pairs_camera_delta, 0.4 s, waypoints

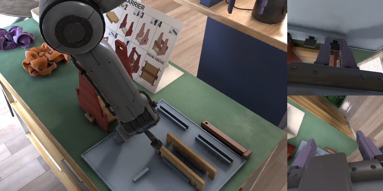R 356 -303 941, 0 71 70, 100 3 -3, 94. L -67 131 894, -33 38 87, -74 48 -48, 24. Base. Camera 1628, 0 -71 -70

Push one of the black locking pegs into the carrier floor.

L: position x=-1 y=-4 z=-4 grip=-24 | base forward=+0 left=+0 turn_left=+0.0
